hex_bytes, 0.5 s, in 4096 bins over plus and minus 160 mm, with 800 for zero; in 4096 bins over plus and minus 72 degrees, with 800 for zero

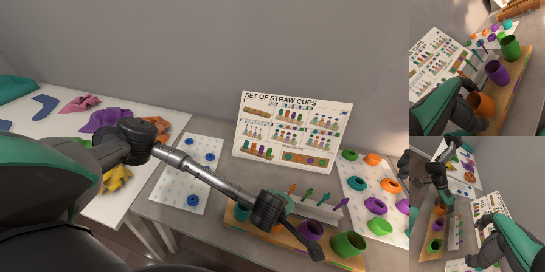R 439 291 168, 2 100 3, -64 -1 77, 65, tips 15 7 125, 24 87 126, 7 86 125, -10 40 66, -21 39 60. L 214 533 198, 1 100 0, -77 1 -64, 64, tips 15 -7 125, 23 -86 126, 6 -86 125, -10 -40 66, -21 -39 59. Base. Head 28 42. Camera 614, 0 68 73, 100 1 0

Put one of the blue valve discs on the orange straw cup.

8008008008008008005318008008008008008008008008008008008008008008006E97D84E98038017EA64F8027AD800801820800801830800800800800800800800800800800800800
